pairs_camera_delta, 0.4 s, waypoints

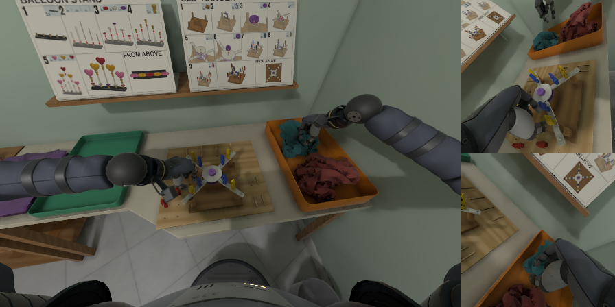R 287 -55 599, 0 66 75, -32 -72 62, 8, tips 15 31 125, 16 63 126, 6 44 74, -10 40 66, -21 39 60. L -141 100 524, 2 64 77, -59 63 -51, 9, tips 15 -30 124, 15 -64 126, 6 -44 73, -10 -40 65, -22 -39 58. Base. Head 0 49. Camera 636, 0 -66 -75

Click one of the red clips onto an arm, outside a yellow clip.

R: position x=+0 y=+0 z=+0 grip=-1 thumb thumb_x=+0 thumb_y=+0 thumb_z=+0 index index_x=+0 index_y=+0 index_z=+0 middle middle_x=+0 middle_y=+0 middle_z=+0 ring ring_x=+0 ring_y=+0 ring_z=+0 little little_x=+0 little_y=+0 little_z=+0 | L: position x=-27 y=-9 z=+9 rotation rx=-0.4 ry=+8.3 rz=+11.0 grip=+1 thumb thumb_x=+0 thumb_y=+0 thumb_z=+0 index index_x=+0 index_y=+0 index_z=+0 middle middle_x=+0 middle_y=+0 middle_z=+1 ring ring_x=+0 ring_y=+0 ring_z=+1 little little_x=+1 little_y=+0 little_z=+1 | base forward=+0 left=+0 turn_left=+0.0
